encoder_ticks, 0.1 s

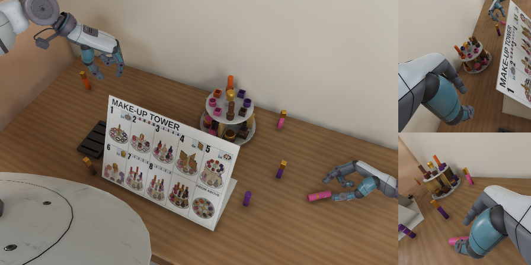R joints 82 60 -80 67 151 -66 -33, 687 -360 54, -48 69 -54, 84 54 -5, 21, tips 22 29 153, 22 87 155, 9 54 93. L joints 128 76 -103 105 112 -58 -31, 661 382 287, 0 0 -100, -58 81 0, 17, tips 22 -32 153, 23 -84 155, 9 -54 92. Torso joints 472. Base. Camera 134 -163 923, 54 25 -80, 40 -91 -1
2981,2728,1133,2816,3762,1291,1674,21,22,29,153,22,87,155,9,54,93,3506,2917,882,3246,3321,1391,1694,17,22,-32,153,23,-84,155,9,-54,92,472,0,0,2048

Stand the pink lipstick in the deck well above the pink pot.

2973,2726,1139,2812,3760,1293,1671,21,21,29,153,22,87,155,9,54,93,3507,2917,882,3246,3321,1391,1694,17,22,-32,153,23,-84,155,9,-55,92,471,0,0,2048
